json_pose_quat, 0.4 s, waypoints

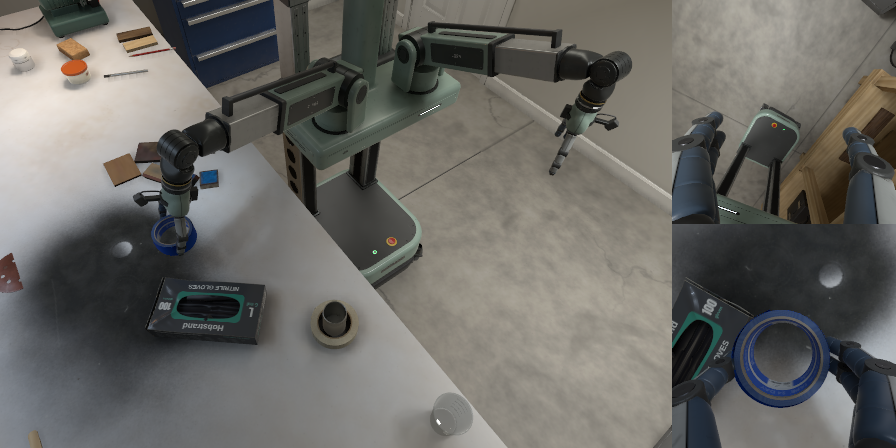R 211 -755 1025, -4 -31 -95, -99 13 0, 89, tips 0 -56 145, 12 50 147, -12 50 147. L 580 170 1073, 0 0 -100, 47 -88 0, 126, tips 0 75 145, 12 -74 147, -12 -74 147. Camera 873 -781 1848, -46 35 -82, 58 81 2
{"right": {"position": [0.211, -0.755, 1.025], "rotation": [0.119, 0.650, -0.743, 0.106], "gripper": 0.089, "thumb": [0.000, -0.056, 0.145], "index": [0.012, 0.050, 0.147], "middle": [-0.012, 0.050, 0.147]}, "left": {"position": [0.580, 0.170, 1.073], "rotation": [0.001, -0.970, -0.241, 0.000], "gripper": 0.126, "thumb": [0.000, 0.075, 0.145], "index": [0.012, -0.074, 0.147], "middle": [-0.012, -0.074, 0.147]}}

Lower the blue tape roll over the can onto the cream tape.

{"right": {"position": [0.315, -0.695, 1.027], "rotation": [0.116, 0.646, -0.748, 0.103], "gripper": 0.075, "thumb": [0.000, -0.040, 0.146], "index": [0.012, 0.036, 0.146], "middle": [-0.012, 0.038, 0.147]}, "left": {"rotation": [-0.001, -0.971, -0.240, 0.000]}}
